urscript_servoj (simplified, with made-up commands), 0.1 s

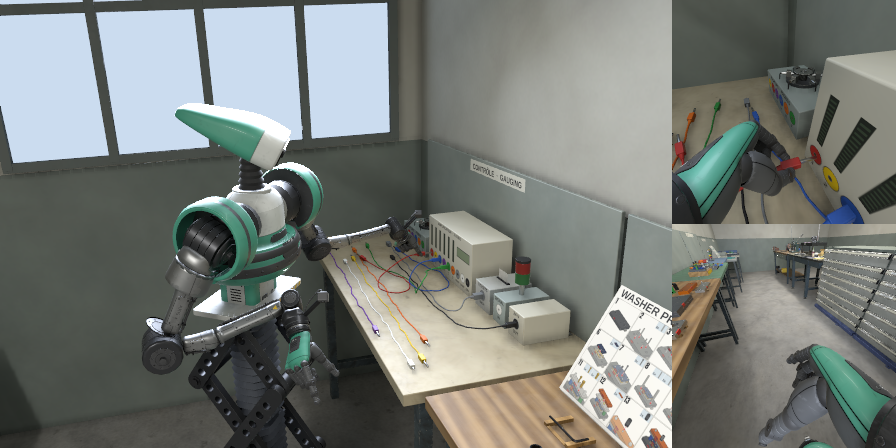R joints -29 18 -36 140 -56 -100 129, 277 -196 91, 60 0 -80, -1 -100 -1, 72, tips 15 -12 123, 15 106 124, 6 43 74, -10 40 66, -22 39 60. L joints -10 36 47 74 -1 -55 97, 258 815 57, 50 30 -81, 52 -85 0, 2, tips 15 -35 124, 16 -59 125, 6 -45 62, -10 -43 55, -22 -41 51. Torso joints 362. Base. Camera 753 -1244 850, -36 88 -30, 93 37 -5
right: servoj([-0.5013, 0.3056, -0.6265, 2.4447, -0.9733, -1.7430, 2.2519])
right: rq_move(64)
right: set_thumb([0.015, -0.012, 0.123])
right: set_index([0.015, 0.106, 0.124])
right: set_middle([0.006, 0.043, 0.074])
right: set_ring([-0.010, 0.040, 0.066])
right: set_little([-0.022, 0.039, 0.060])
left: servoj([-0.1788, 0.6256, 0.8224, 1.3000, -0.0148, -0.9621, 1.6870])
left: rq_move(248)
left: set_thumb([0.015, -0.035, 0.124])
left: set_index([0.016, -0.059, 0.125])
left: set_middle([0.006, -0.045, 0.062])
left: set_ring([-0.010, -0.043, 0.055])
left: set_little([-0.022, -0.041, 0.051])
set_torso([0.362])
set_base([0.000, 0.000, 0.0000])

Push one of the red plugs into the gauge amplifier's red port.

right: rq_move(65)
right: set_index([0.016, 0.106, 0.124])
right: set_little([-0.021, 0.039, 0.060])
left: servoj([-0.1599, 0.6379, 0.8115, 1.2755, -0.0187, -0.9577, 1.6885])
left: rq_move(255)
left: set_thumb([0.016, -0.045, 0.121])
left: set_index([0.018, -0.047, 0.122])
left: set_middle([0.006, -0.045, 0.063])
left: set_ring([-0.010, -0.043, 0.056])
left: set_little([-0.021, -0.041, 0.052])
set_base([0.000, 0.000, -0.0001])
